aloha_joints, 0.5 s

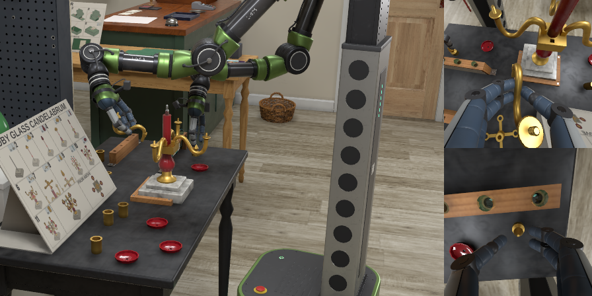R joints -44 12 80 34 -70 119, 403 166 798, 0 0 -100, 16 -99 0, 34, tips 0 -26 146, 12 25 147, -12 25 147. L joints 25 34 60 -44 -111 -125, 481 491 911, -51 -21 -83, -24 97 -9, 5, tips 0 11 145, 12 -11 146, -12 -11 147. Torso joints 667. Base. Camera -439 2148 1491, 33 -89 -32, -93 -36 3
[0.436, 0.592, 1.052, -0.766, -1.929, -2.174, 0.04, 0.000, 0.011, 0.145, 0.012, -0.011, 0.146, -0.012, -0.011, 0.147, -0.761, 0.206, 1.397, 0.599, -1.220, 2.071, 0.27, 0.000, -0.026, 0.146, 0.012, 0.025, 0.147, -0.012, 0.025, 0.147, 0.667, 0.000, 0.000, 0.000]

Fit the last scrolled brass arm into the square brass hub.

[0.393, 0.512, 1.026, -1.204, -1.844, -2.487, 0.00, 0.000, -0.004, 0.138, 0.012, 0.001, 0.140, -0.012, 0.004, 0.140, -0.761, 0.206, 1.396, 0.598, -1.220, 2.071, 0.27, 0.000, -0.026, 0.146, 0.012, 0.025, 0.147, -0.012, 0.025, 0.147, 0.667, 0.000, 0.000, 0.000]
